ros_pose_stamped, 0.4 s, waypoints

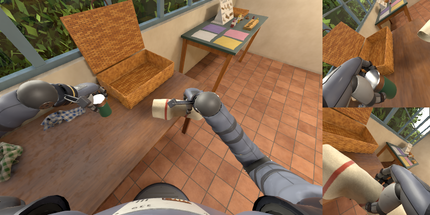R 494 -121 212, 18 -1 -98, 98 0 18, 53, tips 16 8 124, 21 76 126, 4 75 126, -13 72 121, -28 69 109. L 463 259 263, 14 -4 -99, -96 25 -14, 48, tips 15 -14 125, 21 -76 126, 4 -77 126, -13 -70 122, -27 -72 109. Base. Head 0 52. Camera 126 0 664, 62 0 -79, 0 -100 0
right_pose: {position: {x: 0.4937, y: -0.1214, z: 0.2120}, orientation: {x: 0.704, y: 0.705, z: 0.060, w: 0.065}}
right_gripper: {position: 0.0527}
right_thumb: {thumb_x: 0.0156, thumb_y: 0.0078, thumb_z: 0.1243}
right_index: {index_x: 0.0214, index_y: 0.0756, index_z: 0.1259}
right_middle: {middle_x: 0.0038, middle_y: 0.0754, middle_z: 0.1258}
right_ring: {ring_x: -0.0125, ring_y: 0.0723, ring_z: 0.1213}
right_little: {little_x: -0.0280, little_y: 0.0689, little_z: 0.1095}
left_pose: {position: {x: 0.4632, y: 0.2589, z: 0.2625}, orientation: {x: -0.608, y: 0.791, z: -0.058, w: 0.044}}
left_gripper: {position: 0.0477}
left_thumb: {thumb_x: 0.0149, thumb_y: -0.0138, thumb_z: 0.1247}
left_index: {index_x: 0.0209, index_y: -0.0764, index_z: 0.1256}
left_middle: {middle_x: 0.0044, middle_y: -0.0766, middle_z: 0.1255}
left_ring: {ring_x: -0.0126, ring_y: -0.0698, ring_z: 0.1218}
left_little: {little_x: -0.0274, little_y: -0.0718, little_z: 0.1093}
base: {forward: 0.0000, left: 0.0000, turn_left: 0.000}
head: {pan: 0.001, tilt: 0.907}

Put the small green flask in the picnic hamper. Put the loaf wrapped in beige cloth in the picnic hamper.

right_pose: {position: {x: 0.4933, y: -0.1214, z: 0.2127}, orientation: {x: 0.704, y: 0.705, z: 0.060, w: 0.066}}
right_gripper: {position: 0.0378}
right_thumb: {thumb_x: 0.0157, thumb_y: 0.0285, thumb_z: 0.1224}
right_index: {index_x: 0.0204, index_y: 0.0616, index_z: 0.1229}
right_middle: {middle_x: 0.0038, middle_y: 0.0674, middle_z: 0.1238}
right_ring: {ring_x: -0.0124, ring_y: 0.0704, ring_z: 0.1210}
right_little: {little_x: -0.0279, little_y: 0.0691, little_z: 0.1094}
left_pose: {position: {x: 0.4627, y: 0.2589, z: 0.2637}, orientation: {x: -0.608, y: 0.790, z: -0.058, w: 0.044}}
left_gripper: {position: 0.0329}
left_thumb: {thumb_x: 0.0169, thumb_y: -0.0328, thumb_z: 0.1217}
left_index: {index_x: 0.0204, index_y: -0.0654, index_z: 0.1234}
left_middle: {middle_x: 0.0049, middle_y: -0.0689, middle_z: 0.1236}
left_ring: {ring_x: -0.0126, ring_y: -0.0697, ring_z: 0.1218}
left_little: {little_x: -0.0273, little_y: -0.0719, little_z: 0.1093}
base: {forward: 0.0000, left: 0.0000, turn_left: -0.003}
